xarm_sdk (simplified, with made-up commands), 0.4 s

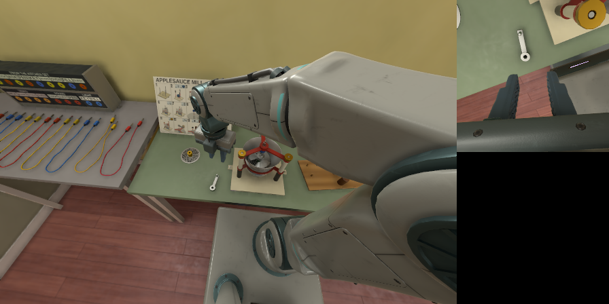R 280 230 225, 0 -1 -100, -28 -96 1, 32. Base. Camera -4 159 651, 58 7 -81, 12 -99 0
arm.set_servo_cartesian([280.0, 229.5, 224.6, 179.5, -0.3, -16.0])
arm.set_gripper_position(245)
base.move(0.0, 0.0, 0.0)

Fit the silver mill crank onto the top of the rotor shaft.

arm.set_servo_cartesian([275.5, 253.0, 132.4, 180.1, 0.0, -10.0])
base.move(0.1, 0.0, 0.0)
